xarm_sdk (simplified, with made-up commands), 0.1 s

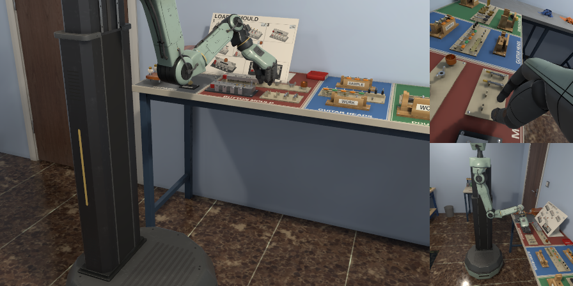R 315 495 69, 0 34 -94, 98 -18 -6, 6, tips 19 38 149, 21 74 150, 8 52 89, -13 48 79. Base. Camera 758 -1225 555, -33 86 -40, 93 36 2
arm.set_servo_cartesian([315.2, 494.9, 69.3, -176.1, -19.5, 78.4])
arm.set_gripper_position(44)
arm.move_thumb(19.2, 38.0, 149.0)
arm.move_index(20.9, 74.0, 150.3)
arm.move_middle(7.7, 52.0, 88.6)
arm.move_ring(-13.4, 48.3, 79.4)
base.move(0.0, 0.0, 0.0)

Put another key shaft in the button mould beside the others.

arm.set_servo_cartesian([360.5, 497.2, 69.1, -176.1, -19.5, 78.4])
arm.set_gripper_position(43)
arm.move_thumb(19.4, 38.0, 149.1)
arm.move_index(20.8, 73.6, 150.2)
arm.move_middle(7.4, 52.1, 89.0)
arm.move_ring(-13.4, 48.3, 79.6)
